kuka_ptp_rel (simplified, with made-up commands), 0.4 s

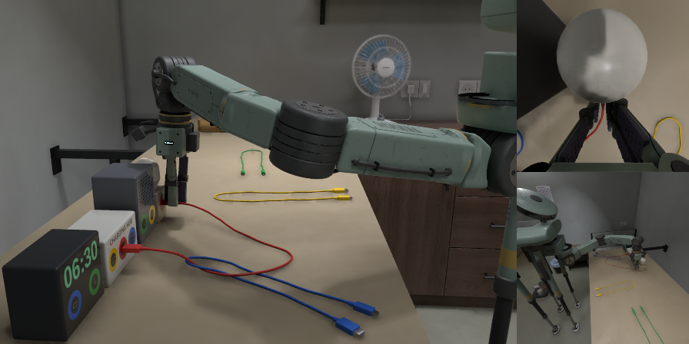R joints -32 99 81 82 85 98 -50, 806 -93 49, 6 0 -100, -1 -100 0, 10. Torso joints 562. Base. Camera 561 814 354, 8 -96 -26, -100 -8 0

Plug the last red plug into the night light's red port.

GRIP(22.5)
